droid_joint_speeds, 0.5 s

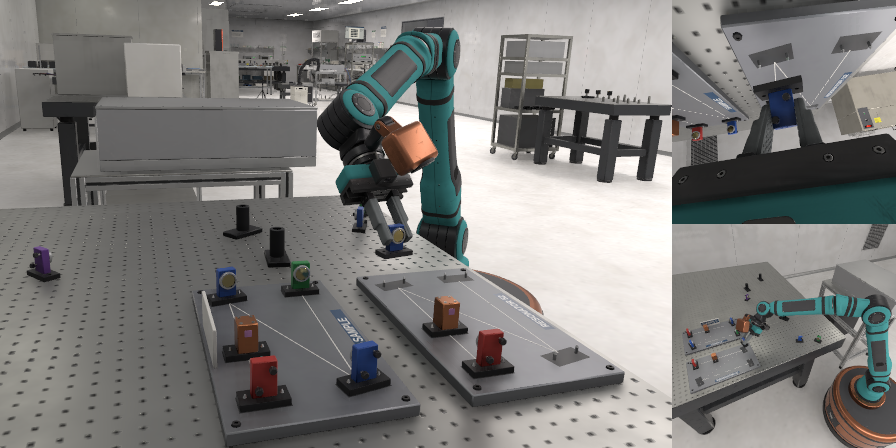R joints -16 21 86 46 51 -74, 886 370 95, 26 66 -71, -93 38 1, 25. Base. Camera 1641 862 354, -75 -61 -26, -64 77 3

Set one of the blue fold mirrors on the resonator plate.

[0.00, 0.01, 0.02, 0.02, -0.02, -0.04, 1.00, 0.000, 0.000, 0.000]
